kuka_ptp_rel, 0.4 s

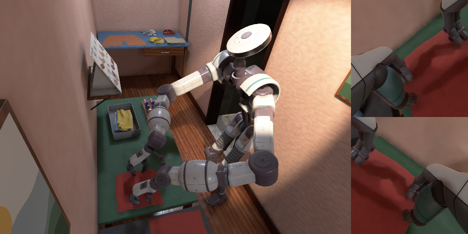R joints 87 4 -85 76 31 -77 75, 774 230 40, 0 0 -100, 100 3 0, 31, tips 21 32 153, 30 84 155, 6 84 155. L joints 97 63 -98 90 63 -37 33, 783 412 38, -2 1 -100, -99 15 2, 32, tips 21 -32 154, 30 -84 155, 6 -84 154. Torso joints 496. Base. Camera 861 1038 1110, -27 -74 -62, -96 29 7

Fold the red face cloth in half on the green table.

R: PTP_REL {A1 -0.26, A2 -0.44, A3 -1.26, A4 -1.79, A5 -0.37, A6 1.77, A7 0.46}
R: GRIP(31.4)
L: PTP_REL {A1 -1.19, A2 -1.01, A3 -0.04, A4 -1.59, A5 -0.67, A6 1.46, A7 0.29}
L: GRIP(31.8)
